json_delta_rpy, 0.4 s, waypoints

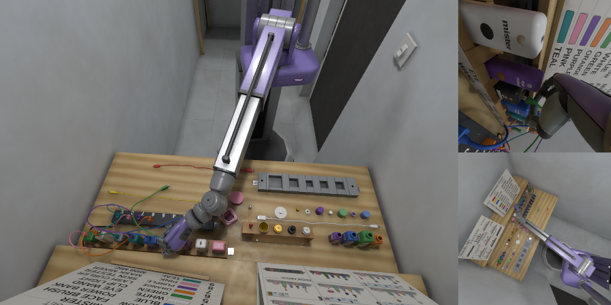R 769 -498 112, -23 -84 -49, 97 -26 -1, 0, tips 18 36 104, 19 60 104, 7 33 70, -8 29 64, -17 31 56. Base. Camera 961 -273 891, -55 4 -83, 9 100 -2

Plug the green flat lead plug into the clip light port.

{"arm": {"position": {"x": 0.8, "y": 0.9, "z": -2.2}, "rotation": {"roll": 0.4, "pitch": 0.7, "yaw": 1.0}, "thumb": {"thumb_x": 0.0, "thumb_y": 2.2, "thumb_z": -2.2}, "index": {"index_x": 0.9, "index_y": -5.5, "index_z": -2.7}, "middle": {"middle_x": 0.0, "middle_y": 0.1, "middle_z": 0.0}, "ring": {"ring_x": -0.6, "ring_y": 0.2, "ring_z": -0.5}, "little": {"little_x": 0.1, "little_y": 0.3, "little_z": 0.8}}, "base": {"forward": 0.0, "left": 0.2, "turn_left": 0.0}}
